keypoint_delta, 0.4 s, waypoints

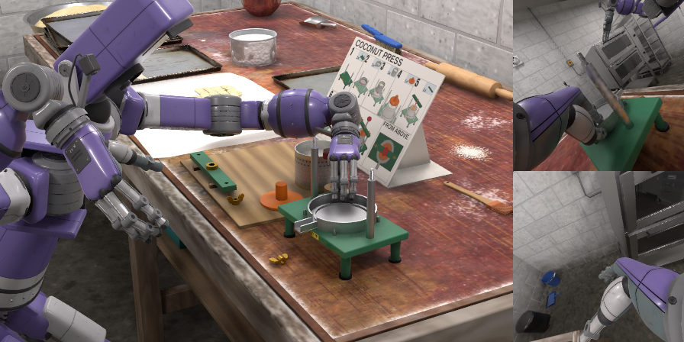R -152 501 1079, 73 61 30, 10 34 -94, 96, tips 15 -12 123, 21 106 124, 4 106 125, -13 107 122. L 156 787 1670, -4 89 -45, 6 45 89, 1, tips 16 -37 124, 22 -53 126, 4 -52 125, -13 -56 122. Base. Camera 1678, -1 40 92, 100 3 0

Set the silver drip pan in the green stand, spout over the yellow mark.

R500500500 L500502500500502505499496495t500503500i500497500m500496500r501497500
